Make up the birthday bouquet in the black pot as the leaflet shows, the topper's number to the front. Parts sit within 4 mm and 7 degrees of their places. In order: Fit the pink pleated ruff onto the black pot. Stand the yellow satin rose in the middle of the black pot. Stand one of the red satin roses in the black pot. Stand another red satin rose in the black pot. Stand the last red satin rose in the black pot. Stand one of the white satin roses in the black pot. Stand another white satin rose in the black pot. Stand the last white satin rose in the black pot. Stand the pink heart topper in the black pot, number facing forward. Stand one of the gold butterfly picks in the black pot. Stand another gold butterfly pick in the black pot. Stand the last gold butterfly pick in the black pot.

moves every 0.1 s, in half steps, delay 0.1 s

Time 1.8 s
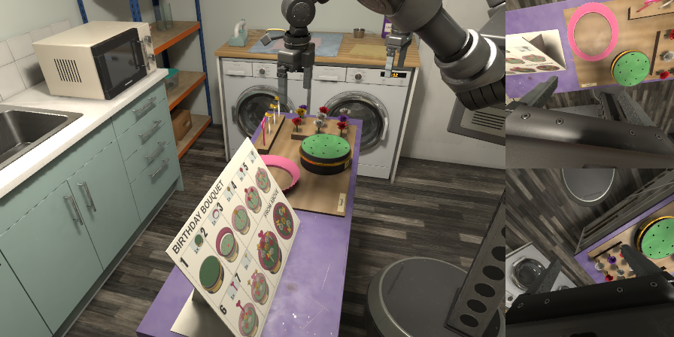C534 R624616562500600500440500420110e668508589 L530601481500600500560500580110e564523429

hold
B500500503
B500500512
B500500524
L500500496 B500500537
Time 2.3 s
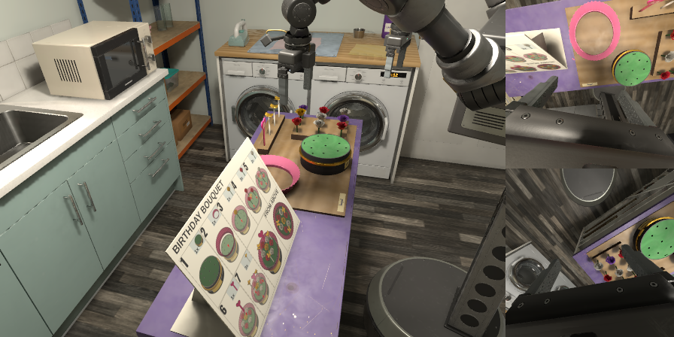C534 R622616561500600500442500419110e667508589 L530601479500600500558500581110e565523428

B500500547
B500500557
R498500496 L501500497 B500500566
B500500572
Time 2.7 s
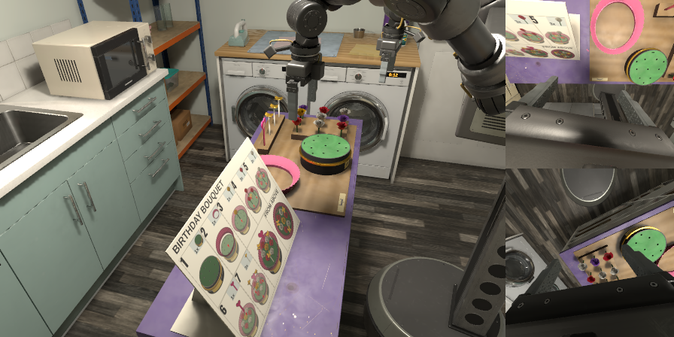C534 R612616550500600500454500411110e654508586 L534601455500600500546500589110e574523412

B500500575
L502498499 B500500580
R502498499 B500500582
B500500580
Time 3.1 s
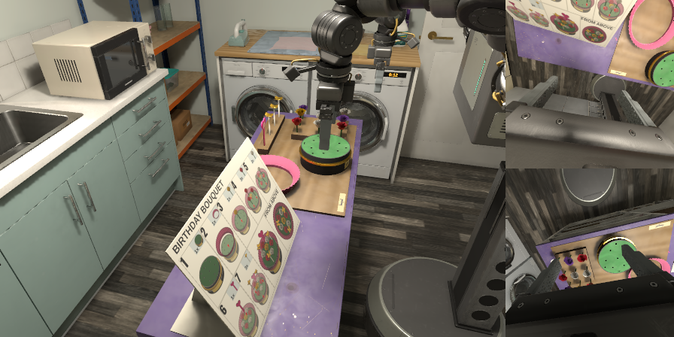C534 R601616531500600500475500403110e634508576 L545601421500600500525500597110e594523389

L502500499 B500500577
B500500572
B500500567
B500500558
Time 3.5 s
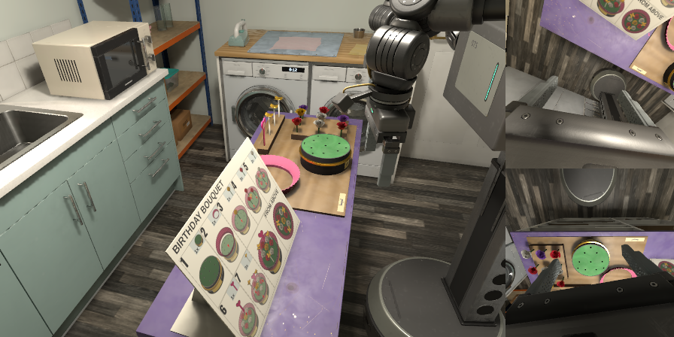C534 R594616511500600500497500400110e616508561 L564601391500600500503500600110e619523370

B500500549
L499500503 B500500538
R500500504 L497498504 B500500526
B500500515
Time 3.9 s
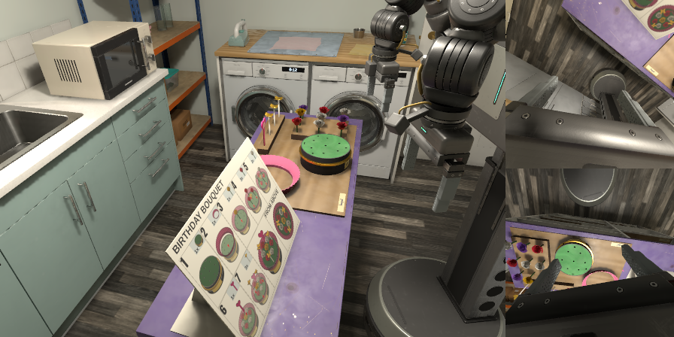C534 R592616498500600500511500401110e606508550 L578601376500600500489500599110e637523361

L497498506
hold
hold
hold
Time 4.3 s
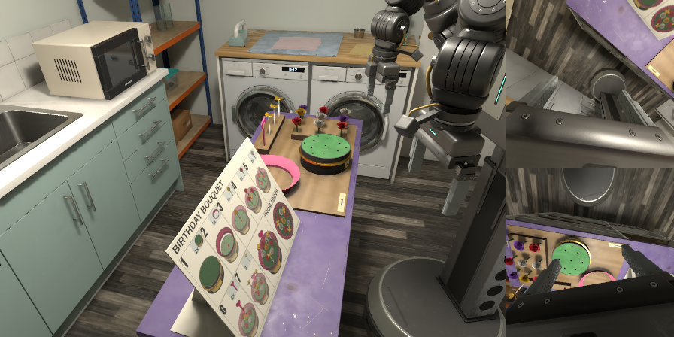C534 R592616497500600500512500401110e605508548 L580601375500600500488500599110e641523360

hold
R487514493498506501460
R469532485496516500460
R443556473490536498460
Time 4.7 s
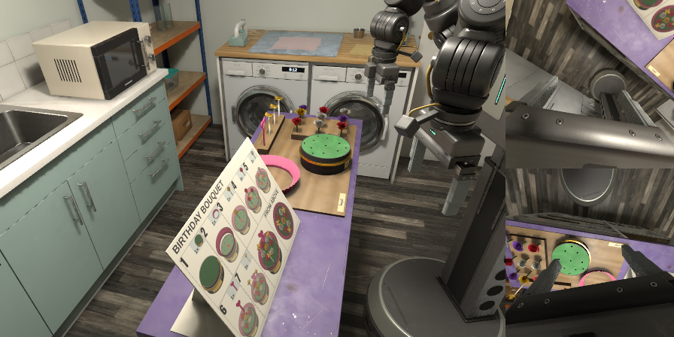C534 R591618496500600499510499400110e604508548 L580601374500600500488500599110e640523360

R425572465485554501500
R419578461480572504460e420584503
R421574462475586509460e425588512
R429566467475594513460
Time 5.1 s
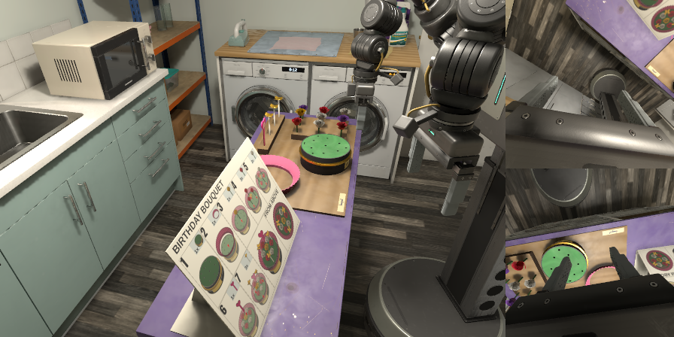C534 R577631490497599490473489404066e592520546 L580601374500600500488500599110e640523360

R433558472475596518467
R439552474479596520500
R438548476481596524500
R438550476486594525500e478558428
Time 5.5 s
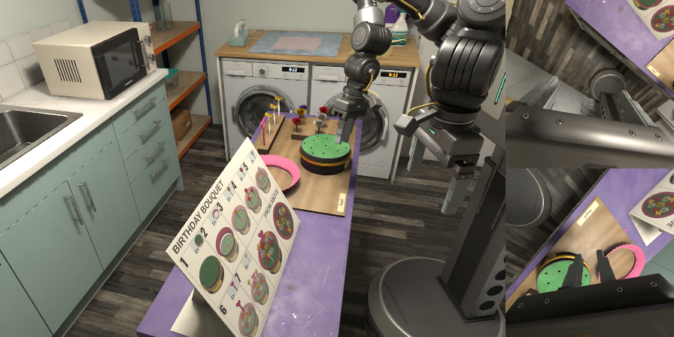C534 R564642484478596483424472441026e582533544 L580601375500600500488500599110e640523360

R435552480490596528500e483566407
R431556480493594529500e484590396
R426564480497592529500e484618396
R424576488502584526500e491632401
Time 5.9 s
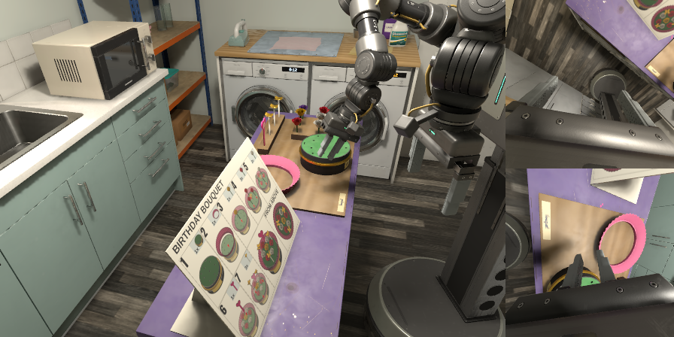C534 R551653480455589499411455497026e579546528 L580601374500600500488500599110e640523360

R426584496505570522500
R439574505504548516500
R459554508503530510500
R480528508501514506500
